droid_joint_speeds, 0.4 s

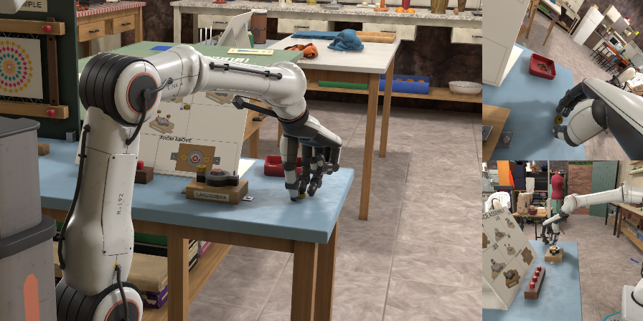R joints 8 3 99 -9 48 -18, 661 -56 823, 1 0 -100, 100 -8 1, 29, tips 21 41 177, 34 92 178, 9 92 178, -14 57 94, -30 55 85. Torso joints 187. Base. Camera -699 -724 1334, 82 50 -29, 53 -85 3

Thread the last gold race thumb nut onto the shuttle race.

[0.00, 0.00, 0.00, 0.00, 0.00, 0.00, 0.87, 0.000, 0.017, 0.000, 0.000, -0.018, 0.000, 0.000, -0.016, 0.000, 0.000, 0.000, 0.000, 0.000, 0.000, 0.000, 0.000, 0.000, 0.000, 0.000]
